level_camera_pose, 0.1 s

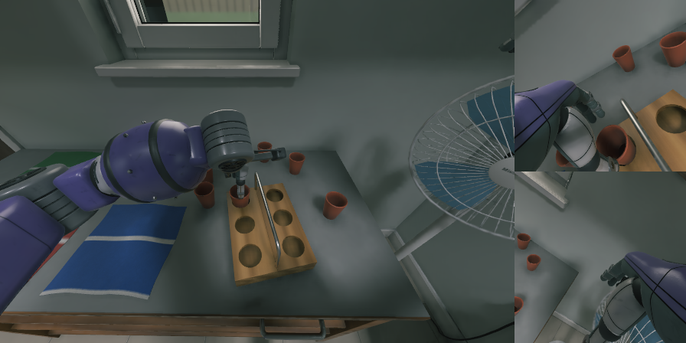R 377 27 254, 0 100 0, 0 0 100, 96, tips 15 -12 123, 21 106 124, 4 106 125, -13 107 122. L -49 331 320, 0 100 0, 20 0 -98, 62, tips 15 -8 124, 24 -85 126, 6 -85 125, -10 -41 66. Base. Head 0 42. Camera 1249, 0 67 74, 100 0 0
R594507314500600500500500600096t500500500i500500500m500500500r500500500 L488583330500600500520500402062t500500500i500500500m500500500r500500500 B500500500 E500500

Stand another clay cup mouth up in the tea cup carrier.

L481580336500600500516500401068t500503500i500497500m500497500r500500499
